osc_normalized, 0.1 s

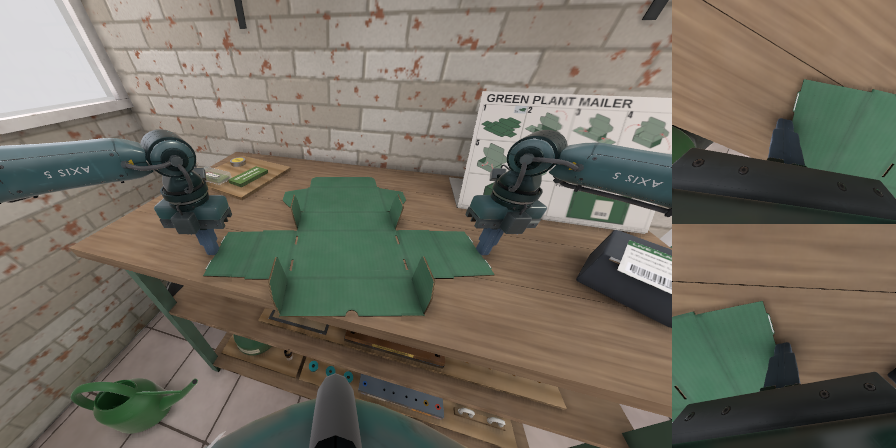R 463 -319 12, 0 -1 -100, 0 -100 1, 0. L 464 266 13, 1 2 -100, 0 -100 -2, 0. Base. Head 0 38. Camera 116 0 351, 79 0 -62, 0 -100 0

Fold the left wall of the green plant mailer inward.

[0.000, 0.000, 0.034, 0.019, 0.001, -0.003, 1.00, 0.000, -0.005, 0.037, -0.019, 0.002, -0.005, 1.00, 0.000, 0.000, 0.000, 0.000, 0.000]
